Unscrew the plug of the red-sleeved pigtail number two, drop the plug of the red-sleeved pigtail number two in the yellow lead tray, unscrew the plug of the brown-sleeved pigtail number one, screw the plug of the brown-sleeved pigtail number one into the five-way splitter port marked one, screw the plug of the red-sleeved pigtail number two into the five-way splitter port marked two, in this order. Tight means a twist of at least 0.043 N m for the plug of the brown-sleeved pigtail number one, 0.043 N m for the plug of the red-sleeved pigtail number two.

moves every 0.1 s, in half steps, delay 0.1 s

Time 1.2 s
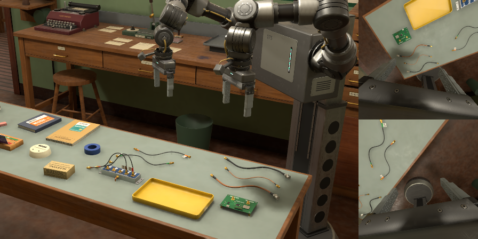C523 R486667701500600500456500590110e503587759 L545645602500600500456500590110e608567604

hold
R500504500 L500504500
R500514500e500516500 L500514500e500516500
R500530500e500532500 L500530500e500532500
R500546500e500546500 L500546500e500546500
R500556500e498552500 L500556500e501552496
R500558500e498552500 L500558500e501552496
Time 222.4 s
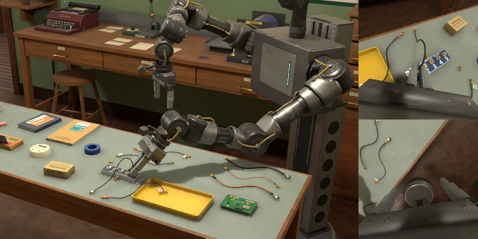C523 R486679700500600500456500590110e503601759 L462707609434573481470498595007e567691647

R502498500 L502498502496526499508
R500498502 L502500500498502500500
L502498498498476500500
L501500496500454500500
L500500498500428500500
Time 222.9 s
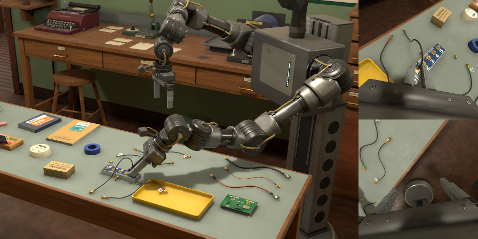C523 R486679701500600500456500590110e503601759 L462707609432573489483499599015e566691647

L500502498500410498500
L502502500500400498500
L503500495500402500500
L505498495498418502500
L507496495498442500485
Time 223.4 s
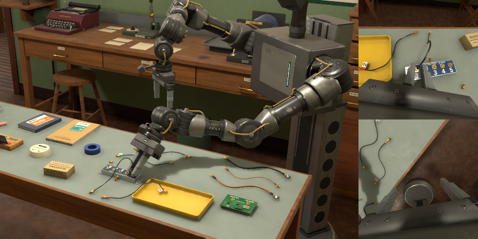C523 R486679701500600500456500590110e503601759 L462707609454574450426499567015e561682647

L505496497500470500500
L502496500500494500500
R502500498 L500500502500520498500
L497500504500546498500
L497500505500572500500
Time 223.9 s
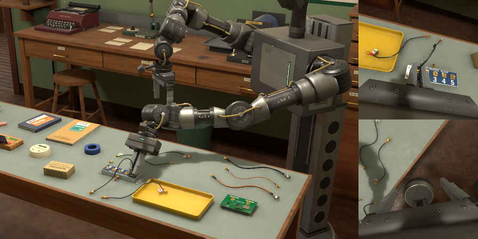C523 R486679700500600500456500590110e503601759 L463707608466573441413499549007e555673652

L497500505500590500500
L497498505498598500500
R500500502 L499498504496596501500
L501498504494580501500
L502498502496560501500
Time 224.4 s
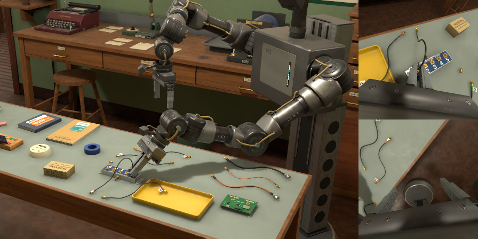C523 R486679701500600500456500590110e503601759 L462707609434573483473498596007e566691647

L502498502496534499500
hold
R500500502
hold
hold
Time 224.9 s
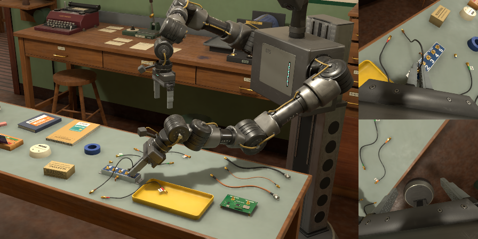C523 R486679701500600500456500590110e503601759 L462707609432573496493500600007e565689647

R502498500 L502498500500500500510
L502498500500498500508
L502498500500482500500
L500500498500462500500
R500500500 L500500498500434500500
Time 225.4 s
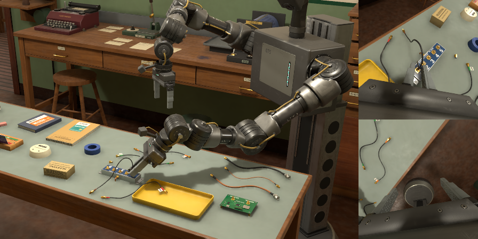C523 R487679701500600500456500590110e503601759 L462707609432573493489500599016e565690647

L500500498500414500500
L502502498502404500500
L503502496500402500500
L503498495500414500500
L505496495498432500484
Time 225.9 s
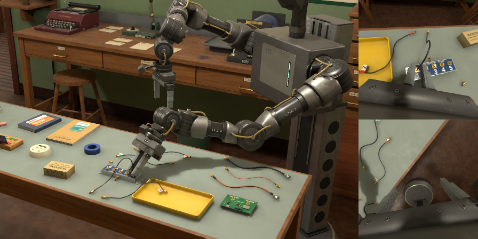C523 R487679701500600500456500590110e503601759 L463707609451574453429499571015e562684646

L505496497500460500500
hold
L502498500500500500500
L502498500500508500500
hold
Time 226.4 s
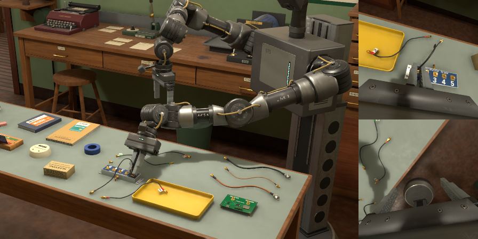C523 R486679700500600500456500590110e503601759 L463707608469573439411499545007e554670654

hold
hold
hold
L500498502500510498500
L500498502500520498500
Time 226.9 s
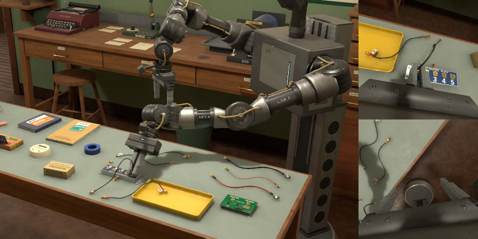C523 R486679701500600500456500590110e503601759 L463707608467573440412499548007e555672652

L500498502500526500500
L500498502500526500500
L500498502498528500500
L500498502498528500500
L502498502500528500500
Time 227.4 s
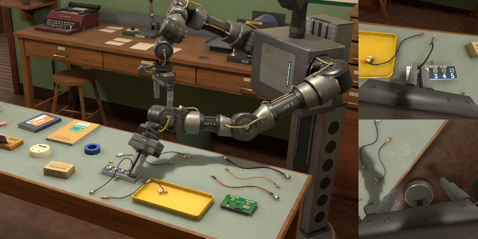C523 R486679700500600500456500590110e503601759 L463707608456573448423499564007e560680648

L502498502500526500500
L502498502498526500500
L502498502498526500500
L502498502500526500500
L502498502500528500500
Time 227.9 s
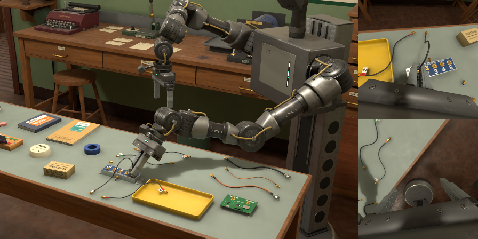C523 R486679700500600500456500590110e503601759 L463707608444573460442499581007e565689646

L502498502498528500500
L502498502498528500500
L502498502498526500500
L502498502500526500500
L502498502500526500500
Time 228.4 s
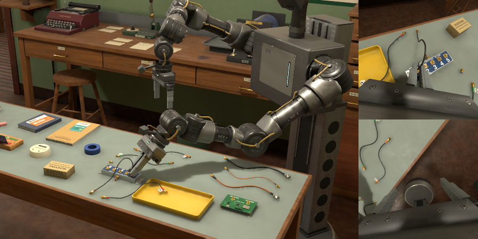C523 R486679700500600500456500590110e503601759 L462707609436573474462499592007e567692647

L502498502500526500500
L502498502498528500500
L502498502498528500500
L502498502498528500500
L502498502498526500500
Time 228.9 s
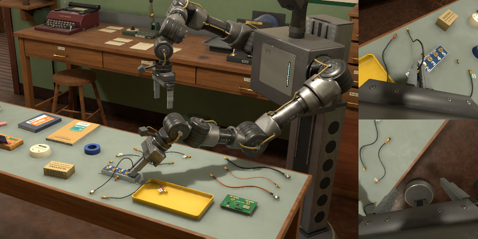C523 R486679700500600500456500590110e503601759 L462707609432573488482499598007e566691648

hold
L502498500500506500500
L502498500500502500500
hold
hold
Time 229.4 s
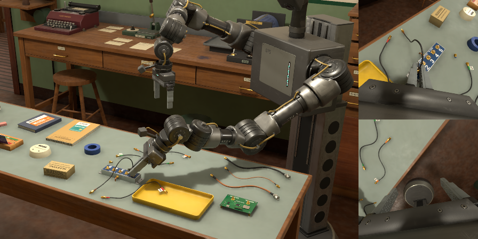C523 R486679701500600500456500590110e503601759 L462707609431573496493500600007e565689647

hold
L502498500500508500500
L502498500500516500500
L502498500500520500500
L502498500500520500500
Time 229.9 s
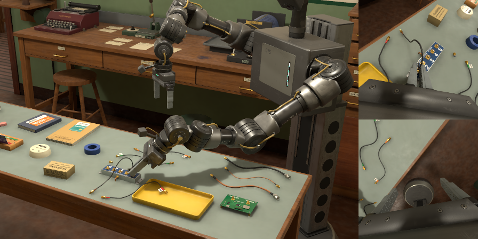C523 R486679701500600500456500590110e503601759 L462707610431573501500499600007e564687646

L502498500498520500500
L502498500498520500500
hold
L502498500500506500500
hold
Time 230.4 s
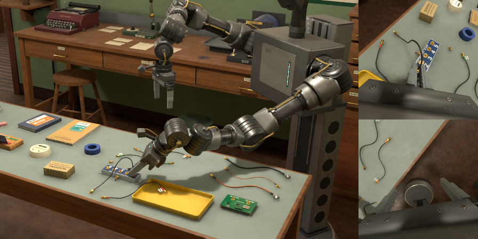C523 R486679701500600500456500590110e503601759 L462707610432573510514500599007e563684644

hold
hold
hold
L502498500500500500510
L502498500500500500508
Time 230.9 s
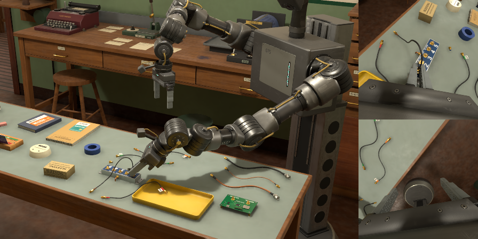C523 R486679701500600500456500590110e503601759 L462707610432573510514500599007e563684644

hold
hold
hold
hold
hold
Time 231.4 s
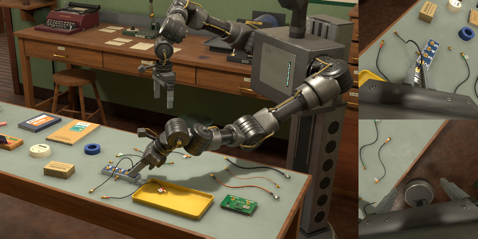C523 R486679700500600500456500590110e503601759 L463707610432573510514500599015e563684644

L500500500
hold
hold
hold
L513484499500500500504
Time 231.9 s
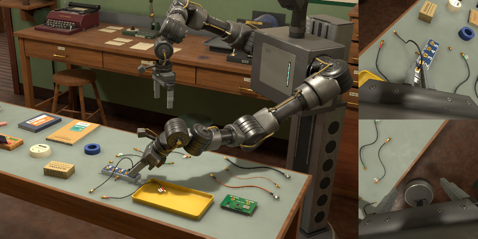C523 R486679701500600500456500590110e503601759 L462707610432573510514500599015e563684644

L527470496500502500507
L537464491499504496500
L539468488498508489500
L541472480495516483500
L542474474493522476500
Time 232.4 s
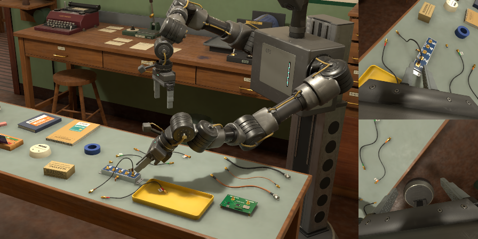C523 R487679701500600500456500590110e503601759 L468701609434575511517500599022e562684645

L543478470492526472500
L543480472490526471500
L541490470485526472500
L537500471481526476500
L533510468478526479500
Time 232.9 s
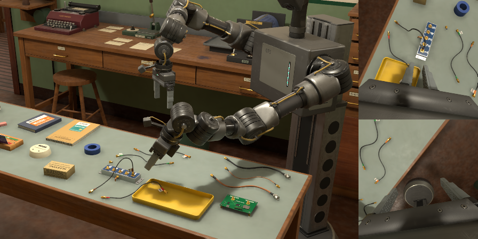C523 R486679701500600500456500590110e503601759 L479696601457589515539503592022e561671634

L531514470475528481500
L531516470475528483500
L529516469475528483500
L529516469475526483500
L527514467475526483500
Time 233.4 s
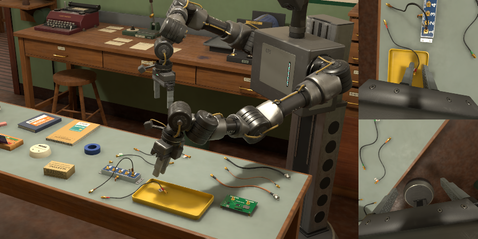C523 R486679701500600500456500590110e503601759 L486700595472596506558512581022e563669628

L527520471479524483500
L521524476483520482500
L515536487494514480500
L511542494502508480500
L506530499505504487500
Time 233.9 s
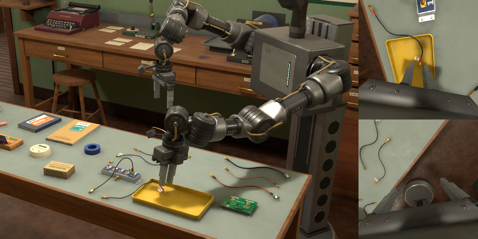C523 R487679701500600500456500590110e503601759 L492707588489599495574511566022e564663622

L504514499
L500500500
hold
hold
hold
hold
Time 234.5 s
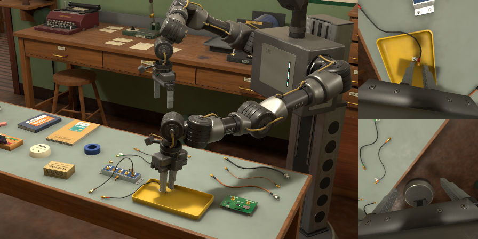C523 R486679700500600500456500590110e503601759 L493709588493600497575507565022e564661621

L500500502
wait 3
L500506498500500500497
L501512496500500500494
L501516496
L500514498
L500510500
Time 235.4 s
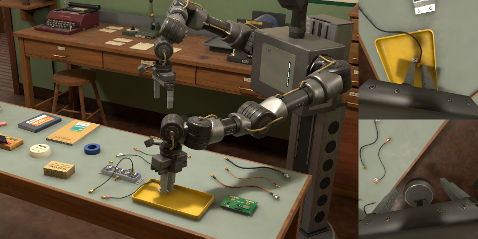C523 R486679700500600500456500590110e503601759 L493712588493600497575507565016e564661621

L500506500
hold
L502502500
hold
hold
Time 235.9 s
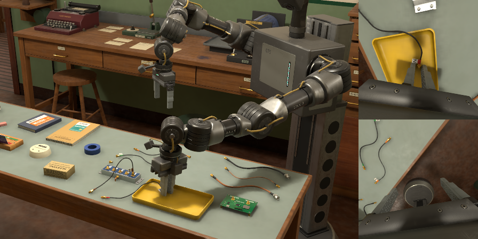C523 R486679701500600500456500590110e503601759 L493713588493600497575507565016e565662621

hold
L500502500500500500495
hold
hold
hold
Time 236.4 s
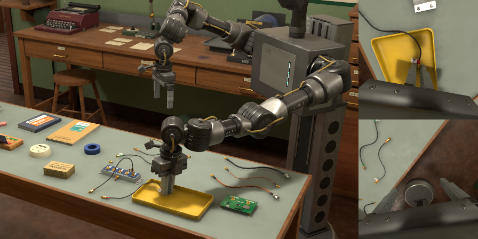C523 R487679701500600500456500590110e503601759 L493713588493600497575507565011e565662621

L500502500500500500495
hold
hold
hold
L500502500500500500497
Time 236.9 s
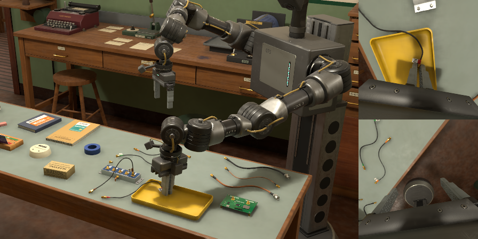C523 R487679701500600500456500590110e503601759 L493713588493600497575507565007e565662621

hold
hold
R500496500 L500498500
R500488500e500486500 L500490500e500484500
R500474500e500472500 L500474500e500470500
R500460500e500458500 L500458500e500454500
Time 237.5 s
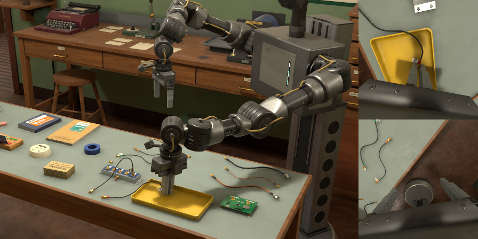C523 R486676700500600500456500590110e503598759 L493711588493600497575507565007e565659621

R502448500e500452500 L502446502e500450500
R500438500e504444501 L500438500e498446500
R500442500e504446501 L500442500e498450500
R500450500e502452500 L500450500e498454502
R500454500e500454500 L500454500e500454502
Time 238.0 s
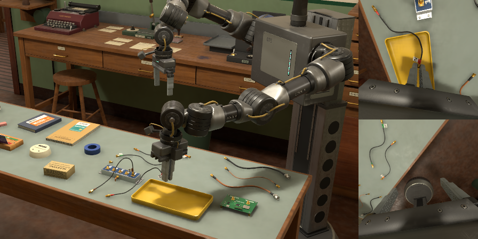C523 R486664701500600500456500590110e503588759 L493699588493600497575507565007e564649621

R500454500e498454500 L500454500e500452500
R500452502e500452500 L500452500e500450500
R502452500e500452500 L500452500e500452500
R502452500e500452500 L500452500e500452500
R500452500e500452500 L502452502e500452500
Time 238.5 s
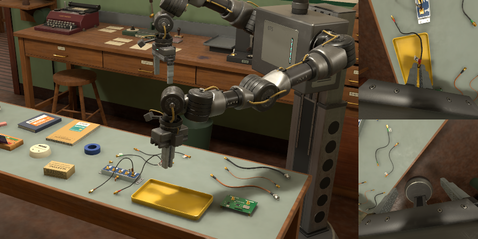C523 R487652700500600500456500590110e503574759 L493686588493600497575507565007e564635621

R500454500e500454500 L500454502e500452500
R500454500e500454500 L500454500e500454500
R500462500e498458500 L500460500e500456500
R500472500e496468501 L500472500e502466500
Re496484501 L502488500e500482500
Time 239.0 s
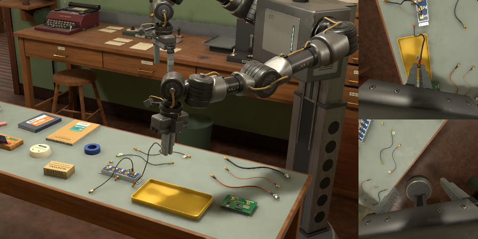C523 R486642700500600500456500590110e503565759 L493676588493600497575507565007e564626621

Le500496500
hold
hold
hold
hold
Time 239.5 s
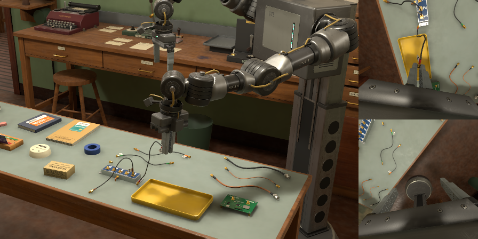C523 R486642700500600500456500590110e503563759 L493676588493600497575507565007e565624621

hold
hold
hold
R497508477484500501493e494500519 L502496521505490505500
R494516452469498504485e484510536 L504490538511478508500
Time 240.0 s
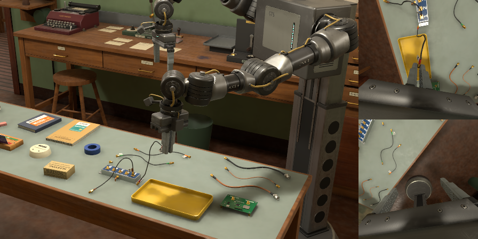C523 R486642700500600499456501590110e503563759 L493676588493600497575507566007e565624621

R490520439458496504500 L506490548516472512500
R490518439458496504500 L507490546516472512500
R492512460473500503500 L508496530511480506500
R498504481487500501500 Le499526522
R502500490494500501493 L502498502
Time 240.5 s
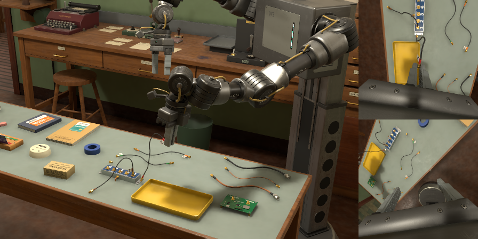C523 R484646688498596473454523586095e498569767 L494674597485599505561505579007e565637629

R499506477483498503500 L505498515505492503500e500530529
R494512458473498503500 L506492532509482508500
R491512465475498503500 L503494533509482508500
R495506485
R499500494494500501492 L502500502e503510507
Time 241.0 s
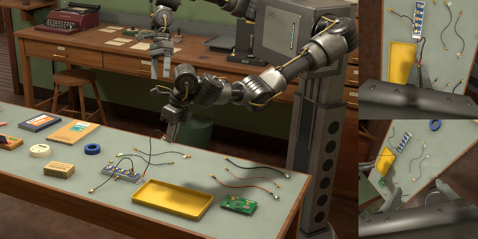C523 R483647682497591459453535581088e495575771 L494673602480598508552504585007e565645637

R501504476485500501500 L504496511505492503500e505520517
R495512454473498503493 L504492529511482508500
R490518443462498504500 L497492542511474515500
R488518440458498504492 L491494543510474519500
R490516439456498503500e485570523 L484498538508474520500
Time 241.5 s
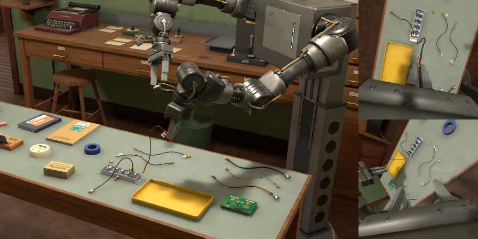C523 R482650673496582443451548573067e493582773 L495671607472595511541501591007e565650643

R491514437456496505493e488574518 L481500533508476522500
R493514435456496505500e491578512 L477502530507476524500
R493514437456498505492 L477500530505476524500
R490514441456498505500 L477500532505474524500
R490512441456498505493 L477500532505476524500
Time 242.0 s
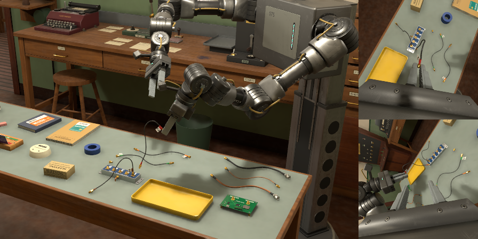C523 R480654656495554416447570548050e491604776 L489671616451587508519502598007e568660656

R490512441456498505500 L477500530505476524500
R492512439456498505492 L477500530505476524500
R492512441456498505500 L484500519505482517500
R492514441454498503493 L492500511
R491512443454498503500e536590444
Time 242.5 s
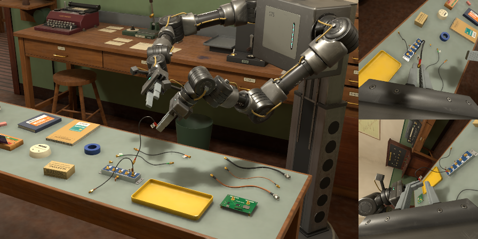C523 R478657644496525403444580523029e493622772 L485671622437578501502500600007e572665663

R493512445458498506500
R496508460468498506500
hold
hold
hold
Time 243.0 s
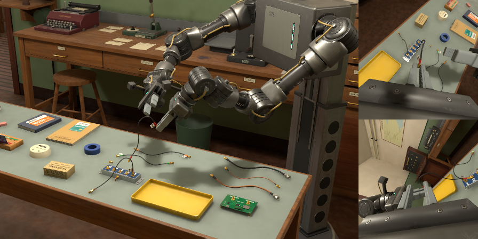C523 R477659634497500400442582502028e501638760 L484672622437578502502500600007e573666663

hold
hold
R500500498
hold
hold
